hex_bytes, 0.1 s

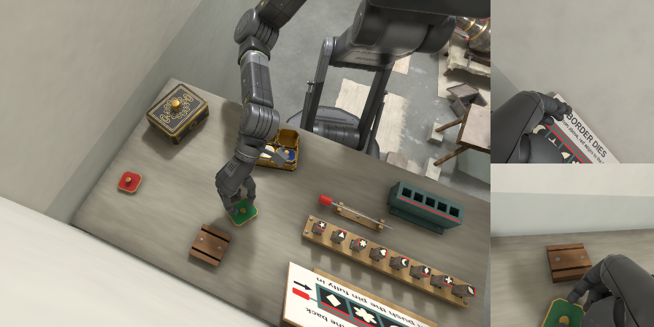R 12 726 205, 25 90 -37, -84 1 -54, 14, tips 15 26 124, 15 68 125, 6 43 74, -10 40 66, -22 39 60. L 623 476 143, -99 -1 -13, -13 4 99, 96, tips 15 12 123, 21 -106 124, 4 -106 125, -13 -107 122, -28 -104 102. Base. Camera 1580, 2 91 40, 100 -3 0

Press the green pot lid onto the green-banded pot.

800800800800800800DAA800800800800800800800800800800800800800800800800800800800800800000800800800800800800800800800800800800800800800800800800
